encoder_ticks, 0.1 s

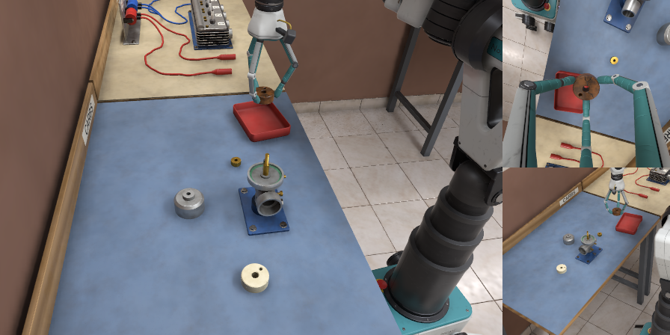R joints 105 72 -89 113 -82 100 -124, 433 -307 163, 0 0 -100, 97 -25 0, 47, tips 0 -30 199, 26 15 199, -25 15 199. Torso joints 296. Camera 711 479 647, -23 -72 -66, -96 28 4
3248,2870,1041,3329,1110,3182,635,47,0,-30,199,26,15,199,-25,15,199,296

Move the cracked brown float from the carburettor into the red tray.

3206,2979,1027,3333,1065,3150,597,33,0,-23,198,16,10,197,-14,7,196,296
